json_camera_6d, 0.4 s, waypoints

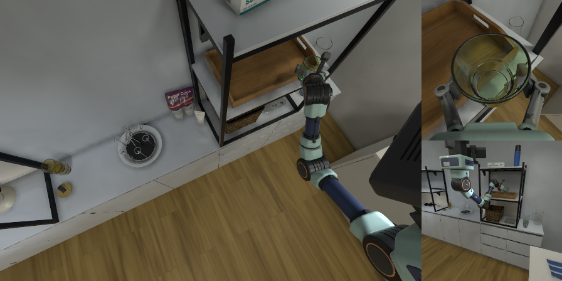R 415 -301 830, 25 -63 73, 96 25 -11, 79. Base. Camera 1224, -3 -32 -95
{"arm": {"position": [0.415, -0.301, 0.830], "rotation": [0.115, -0.734, -0.669, 0.960, 0.255, -0.115], "gripper": 0.079}, "base": [0.000, 0.000, 0.000]}

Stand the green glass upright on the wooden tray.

{"arm": {"position": [0.354, -0.399, 0.867], "rotation": [0.085, -0.740, -0.668, 0.977, 0.192, -0.088], "gripper": 0.069}, "base": [0.000, 0.000, 0.000]}
